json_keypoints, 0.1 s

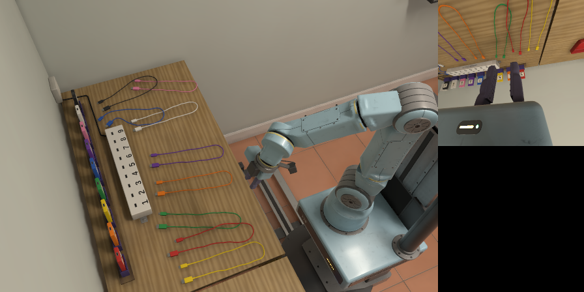R 385 -97 242, 34 0 -94, 0 100 0, 24. Base. Camera 727 463 1303, -23 -55 -80, -93 38 0
{"arm": {"points": [343.5, -97.1, 354.6, 384.7, -119.2, 241.9, 384.8, -74.9, 242.0]}, "base": [0.0, 0.0, 0.000]}

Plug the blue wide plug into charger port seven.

{"arm": {"points": [343.5, -97.6, 354.5, 384.7, -119.6, 241.8, 384.8, -75.4, 241.9]}, "base": [0.0, -62.5, 0.000]}
